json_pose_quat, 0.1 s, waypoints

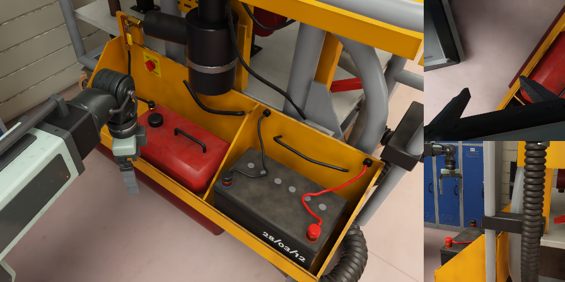R 339 483 325, 0 0 -100, 0 100 0, 110. Camera 468 -83 1008, 8 68 -72, 99 -11 0
{"arm": {"position": [0.339, 0.483, 0.325], "rotation": [0.000, 0.000, 1.000, 0.000], "gripper": 0.110}}

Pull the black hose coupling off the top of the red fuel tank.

{"arm": {"position": [0.339, 0.483, 0.285]}}
